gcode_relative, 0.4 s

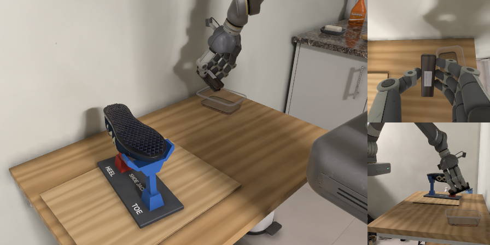R 721 -107 183, 45 7 -89, 4 -100 -6, 28, tips 0 -28 176, 30 23 178, 0 23 177, -30 24 177. Base. Camera -90 613 588, 70 -52 -49, -60 -80 -1

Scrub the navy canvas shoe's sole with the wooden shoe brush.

G91 G1 X-33.3 Y86.7 Z30.8 A2.4 B4.2 C-9.3 S13.0
